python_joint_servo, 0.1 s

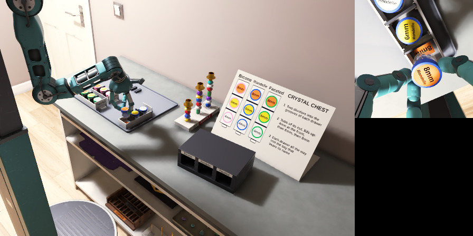R joints 32 -7 120 35 -91 127, 354 -98 939, 0 0 -100, -88 -48 0, 26, tips 0 -11 153, 37 21 152, -10 5 152. Torso joints 805. Base. Camera -388 -1073 1728, 62 54 -57, 68 -74 3
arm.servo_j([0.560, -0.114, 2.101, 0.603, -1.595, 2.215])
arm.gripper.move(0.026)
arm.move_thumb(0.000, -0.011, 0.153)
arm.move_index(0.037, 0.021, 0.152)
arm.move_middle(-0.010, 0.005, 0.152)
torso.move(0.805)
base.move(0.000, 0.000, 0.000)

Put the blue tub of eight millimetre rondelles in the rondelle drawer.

arm.servo_j([0.553, -0.125, 2.039, 0.593, -1.533, 2.177])
arm.gripper.move(0.012)
arm.move_thumb(0.000, -0.008, 0.152)
arm.move_index(0.028, 0.016, 0.149)
arm.move_middle(-0.008, 0.004, 0.151)
base.move(0.000, 0.000, 0.001)
